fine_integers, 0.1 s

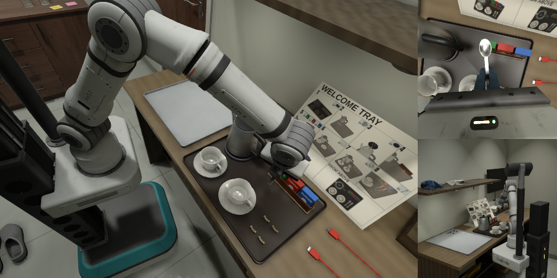R 556 -331 153, 31 16 -94, 46 -89 0, 8. Base. Camera 200 -547 682, 30 58 -76, 91 -40 6
55572,-33134,15281,-29253,-7182,-5261,781,0,0,0

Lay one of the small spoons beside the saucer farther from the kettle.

51994,-37325,12162,-30053,-4933,-5314,0,20,0,0
